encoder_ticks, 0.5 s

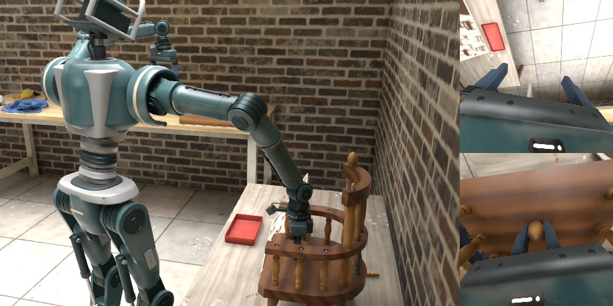R joints 36 92 -97 77 -66 32 -145, 188 -638 239, -1 -1 -100, 89 46 -1, 29. L joints 118 32 -101 82 113 -97 49, 500 165 667, 0 0 -100, 0 100 0, 110. Torso joints 489. Base. Camera -906 -1137 965, 78 53 -32, 56 -83 0
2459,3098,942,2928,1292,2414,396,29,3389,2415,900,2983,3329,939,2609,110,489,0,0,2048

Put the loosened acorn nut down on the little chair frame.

2448,3070,933,2893,1334,2402,362,0,3389,2415,900,2984,3329,939,2609,110,489,0,0,2048
